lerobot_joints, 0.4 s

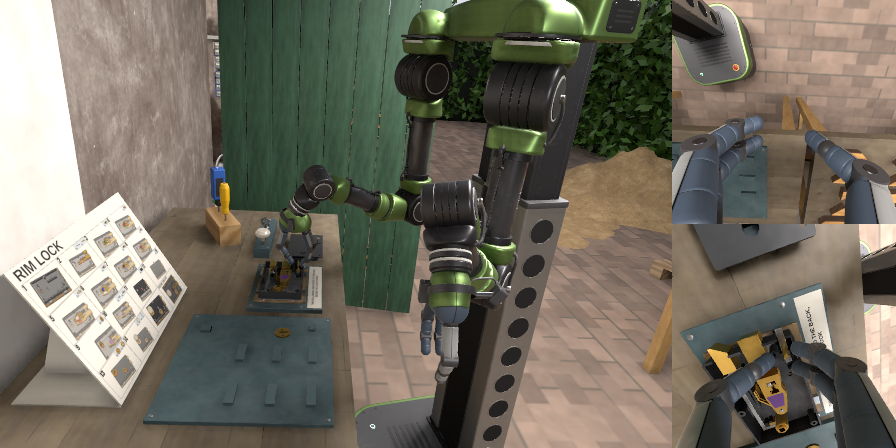R joints -15 -9 123 -21 -86 -142, 428 -157 51, -7 7 -100, -90 43 9, 17, tips 0 -19 146, 12 16 147, -12 16 146. L joints 38 -1 139 -23 -103 -156, 325 466 182, 0 0 -100, 27 96 -1, 45, tips 0 32 145, 12 -31 146, -12 -30 147. Torso joints 669. Base. Camera 639 960 616, -25 -89 -37, -97 25 6
{"right_j1.pos": -14.7, "right_j2.pos": -8.8, "right_j3.pos": 122.8, "right_j4.pos": -20.6, "right_j5.pos": -85.5, "right_j6.pos": -142.3, "right_grip.pos": 14, "right_thumb_x.pos": 0.0, "right_thumb_y.pos": -18.7, "right_thumb_z.pos": 145.6, "right_index_x.pos": 11.5, "right_index_y.pos": 15.9, "right_index_z.pos": 147.1, "right_middle_x.pos": -11.5, "right_middle_y.pos": 15.5, "right_middle_z.pos": 146.5, "left_j1.pos": 38.3, "left_j2.pos": -1.1, "left_j3.pos": 139.4, "left_j4.pos": -22.8, "left_j5.pos": -103.4, "left_j6.pos": -156.3, "left_grip.pos": 36, "left_thumb_x.pos": 0.0, "left_thumb_y.pos": 31.7, "left_thumb_z.pos": 145.1, "left_index_x.pos": 11.5, "left_index_y.pos": -30.6, "left_index_z.pos": 146.5, "left_middle_x.pos": -11.5, "left_middle_y.pos": -30.0, "left_middle_z.pos": 146.7, "t1.pos": 668.6, "forward.pos": 0.0, "left.pos": 0.0, "turn_left.pos": 0.0}

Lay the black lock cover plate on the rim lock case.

{"right_j1.pos": -14.5, "right_j2.pos": -8.6, "right_j3.pos": 123.9, "right_j4.pos": -20.6, "right_j5.pos": -86.7, "right_j6.pos": -142.7, "right_grip.pos": 12, "right_thumb_x.pos": 0.0, "right_thumb_y.pos": -16.9, "right_thumb_z.pos": 145.5, "right_index_x.pos": 11.5, "right_index_y.pos": 15.7, "right_index_z.pos": 147.1, "right_middle_x.pos": -11.5, "right_middle_y.pos": 15.0, "right_middle_z.pos": 146.4, "left_j1.pos": 38.3, "left_j2.pos": -1.1, "left_j3.pos": 139.4, "left_j4.pos": -22.8, "left_j5.pos": -103.4, "left_j6.pos": -156.3, "left_grip.pos": 36, "left_thumb_x.pos": 0.0, "left_thumb_y.pos": 31.8, "left_thumb_z.pos": 145.1, "left_index_x.pos": 11.5, "left_index_y.pos": -30.9, "left_index_z.pos": 146.3, "left_middle_x.pos": -11.5, "left_middle_y.pos": -30.3, "left_middle_z.pos": 146.7, "t1.pos": 668.6, "forward.pos": 0.1, "left.pos": 0.0, "turn_left.pos": 0.0}
